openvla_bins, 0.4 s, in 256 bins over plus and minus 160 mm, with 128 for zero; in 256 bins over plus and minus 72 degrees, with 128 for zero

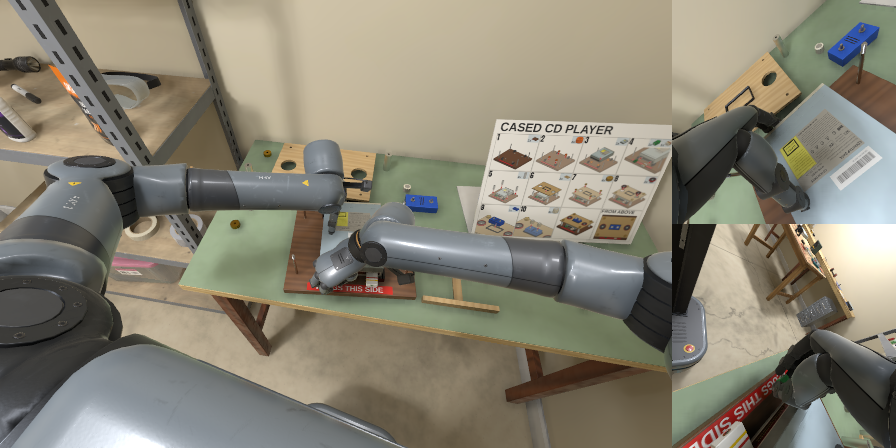R -4 132 672, -5 42 91, -93 32 -20, 11, tips 19 34 122, 25 61 125, 6 62 124, -13 38 59. L -2 -21 771, -5 80 59, -15 58 -80, 96, tips 17 10 122, 29 -106 123, 6 -107 125, -13 -40 67. Base. Camera 1494, 0 -60 -80

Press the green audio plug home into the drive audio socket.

128 128 128 128 128 128 17 128 128 128 128 125 128 128 131 131 128 128 128 128 128 128 128 128 128 254 128 128 128 128 128 128 128 128 128 128 128 128 128 128 128
